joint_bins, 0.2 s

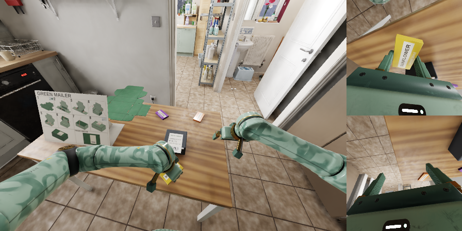R joints 58 47 -62 114 75 -102 91, 514 -220 130, 42 -1 -91, 1 100 0, 110. L joints 57 26 -81 120 76 -108 82, 363 32 68, 19 -16 -97, 65 76 1, 54. Torso joints 315. Base. Camera 158 8 596, 73 7 -68, 10 -100 0

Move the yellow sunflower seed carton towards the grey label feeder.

128 128 128 128 128 128 128 255 130 105 124 107 127 135 101 119 128 128 128 128
